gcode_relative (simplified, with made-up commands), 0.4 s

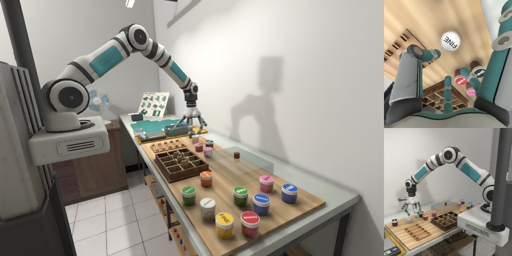R 650 208 963, 1 -2 -100, -3 -100 2, 59, tips 0 -37 146, 113 -36 129, 22 30 146, -22 30 146, -112 -37 129. Base. Camera 138 -745 1264, 45 85 -25, 88 -48 -4

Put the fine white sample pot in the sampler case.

G91 G1 X26.2 Y22.1 Z-16.5 A0.8 B0.3 C-0.1 S58.8
